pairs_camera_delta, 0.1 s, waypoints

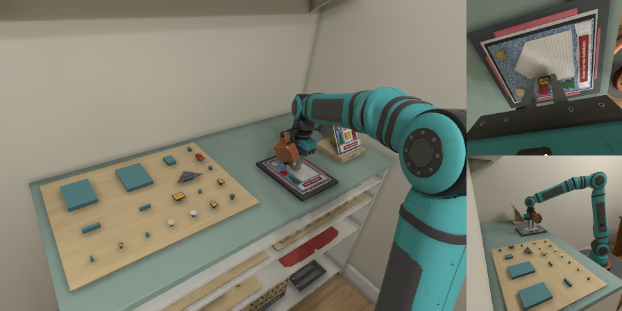R 220 33 1057, -7 83 55, 58 48 -65, 25. Camera 1417, 8 -83 -55

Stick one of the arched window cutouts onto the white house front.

position x=+1 y=+12 z=+8 rotation rx=+0.1 ry=-0.2 rz=+0.2 grip=-3
